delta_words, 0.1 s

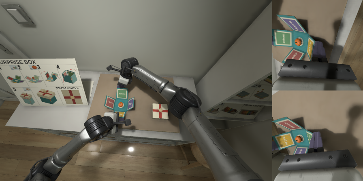R -102 588 364, -39 89 -24, 6 28 96, 0. L -90 591 154, 40 83 39, -6 45 -89, 0. Base. Head -4 60. Camera 660, 0 87 50, 100 0 0

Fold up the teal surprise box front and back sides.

R left 1 up 15 near 22 tipnear 5 tipleft 1 L right 2 up 15 away 21 tipaway 5 cw 1 B500500500 E501500
